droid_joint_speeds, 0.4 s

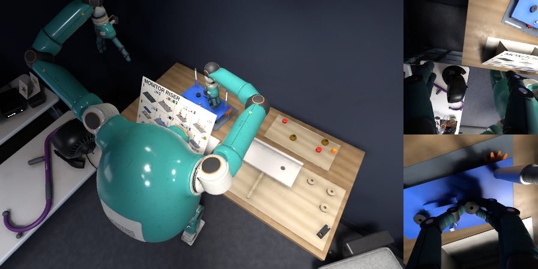R joints 100 29 -79 78 -89 84 7, 503 10 910, 1 -1 -100, -47 -88 0, 17, tips 0 -18 144, 12 17 146, -12 16 146. L joints 148 104 -102 104 -61 115 -58, 332 410 1216, -1 -1 -100, 0 -100 1, 126, tips 0 75 145, 12 -74 147, -12 -74 147. Torso joints 465. Base. Camera -220 -358 1876, 46 28 -84, 48 -88 -3

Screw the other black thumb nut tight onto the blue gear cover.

[0.00, 0.00, 0.00, 0.00, 0.00, 0.00, -0.53, 0.84, 0.000, -0.049, 0.018, 0.000, 0.041, 0.013, 0.000, 0.036, 0.011, 0.00, 0.00, 0.00, 0.00, 0.00, 0.00, 0.00, 0.00, 0.000, 0.000, 0.000, 0.000, 0.000, 0.000, 0.000, 0.000, 0.000, 0.000, 0.000, 0.000, 0.000]
